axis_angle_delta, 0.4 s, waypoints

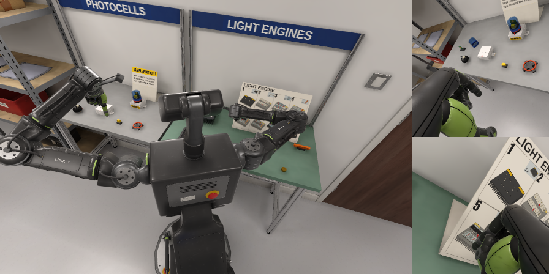R 491 -371 95, 19 -17 -97, 71 -65 26, 0, tips 21 44 80, 17 47 124, 6 44 75, -10 40 66, -23 38 60. L 380 332 333, -1 0 -100, -95 -32 1, 36, tips 15 -12 124, 15 -82 125, 6 -43 74, -10 -40 66, -22 -39 59. Base. Camera -388 77 870, 69 -19 -70, -22 -97 5

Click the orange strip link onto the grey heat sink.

right position: 0.0 0.0 0.0; thumb: 0.1 0.0 0.0; index: 0.0 0.1 0.0; middle: 0.0 -0.1 0.0; ring: 0.0 0.0 0.0; little: 0.0 0.0 0.0
left position: 0.0 -0.1 0.0; gripper: 3.6; index: 0.0 0.0 0.0; middle: 0.0 0.0 0.0; ring: 0.0 0.0 0.0; little: 0.0 0.0 0.0
base: 0.2 -0.1 -13.5
